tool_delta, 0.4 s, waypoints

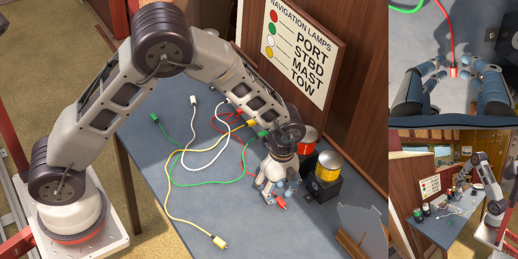R 200 1071 758, 2 100 -3, 88 0 47, 29, tips 18 -22 146, 18 23 146, -18 22 146, -18 -21 147. Base. Camera 1100, -1 74 68, 100 2 0

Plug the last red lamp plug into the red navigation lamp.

R501500511500500500486t500508500i500494500m500492500r500508500 B500500500
